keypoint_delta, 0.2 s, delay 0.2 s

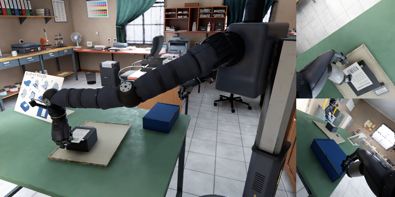R 212 464 1168, -33 94 -5, -93 -34 -12, 0, tips 15 42 124, 24 50 125, 5 50 125, -10 42 60, -21 40 55. L -369 481 759, 14 71 69, 14 -70 70, 40, tips 15 -20 124, 24 -74 125, 6 -75 126, -10 -40 66, -21 -39 60. Base. Camera 1425, -1 37 93, 100 1 0

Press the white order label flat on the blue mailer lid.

R500500500t500502499i500498500m500499500r500500500l500500500 L505532520496510491500490511t500493500i500508500m500510500r500499500l501500500 B500500500
